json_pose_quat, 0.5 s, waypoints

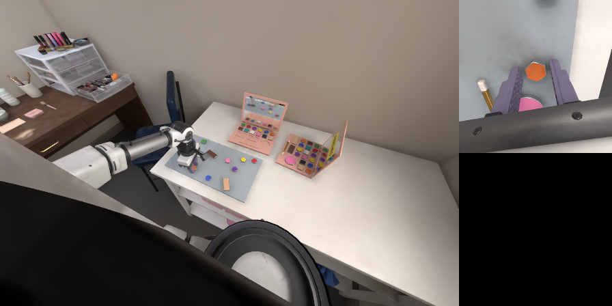R 522 350 25, 1 0 -100, -99 -17 -1, 35. Base. Camera 238 32 622, 56 27 -78, 43 -90 0
{"arm": {"position": [0.522, 0.350, 0.025], "rotation": [0.002, -0.764, 0.645, -0.004], "gripper": 0.035}, "base": [0.000, 0.000, 0.000]}

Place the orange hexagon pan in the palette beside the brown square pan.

{"arm": {"rotation": [0.004, -0.764, 0.645, -0.004], "gripper": 0.023}}
